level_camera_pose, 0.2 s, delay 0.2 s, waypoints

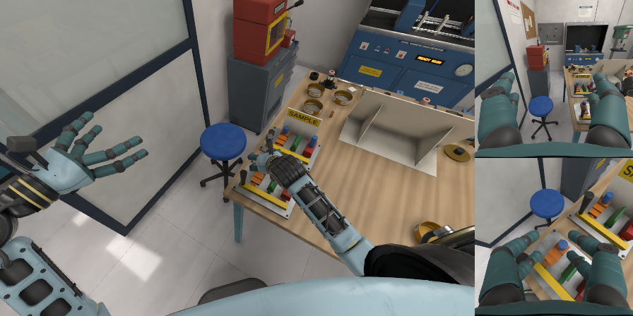R 88 578 417, -17 70 70, 97 0 23, 41, tips 19 -29 131, 19 29 131, -19 29 131, -19 -29 131. L -249 299 272, 48 7 87, 87 2 -48, 112, tips 19 66 131, 19 -66 131, -19 -66 131, -19 66 131. Base. Camera 749, 0 81 59, 100 0 0
R522644354483570570597500523041t500500500i500500500m500500500r500500500 L438575318548507587587502452112t500500500i500500500m500500500r500500500 B500500500

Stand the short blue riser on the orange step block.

R516631339484570570597499523041
